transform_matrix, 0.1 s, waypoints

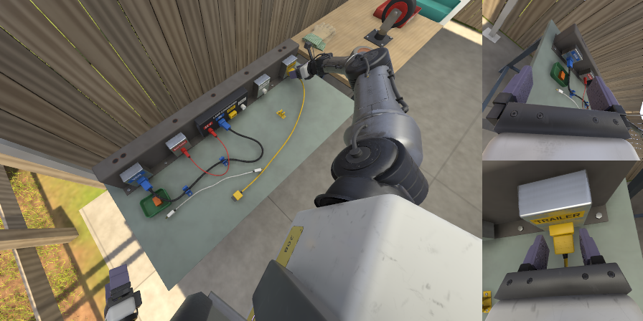R 358 -862 69, 71 -18 -68, -25 -97 -1, 54. L 412 276 160, 88 -41 -24, -14 -70 70, 94. Base. Head -57 69. Camera 190 -47 717, 20 -30 -93, -84 -54 0
right matrix: 0.655 -0.255 0.711 0.358 -0.177 -0.967 -0.183 -0.862 0.734 -0.006 -0.679 0.069; gripper: 0.054
left matrix: 0.450 -0.136 0.883 0.412 0.583 -0.704 -0.405 0.276 0.676 0.697 -0.238 0.160; gripper: 0.094
base: 0.000 0.000 0.000
head: -0.999 1.200

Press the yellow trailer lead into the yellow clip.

right matrix: 0.656 -0.251 0.712 0.356 -0.173 -0.968 -0.182 -0.861 0.735 -0.004 -0.678 0.078
left matrix: 0.450 -0.134 0.883 0.412 0.582 -0.706 -0.403 0.276 0.677 0.695 -0.240 0.161
base: 0.000 0.000 0.001
head: -0.996 1.200
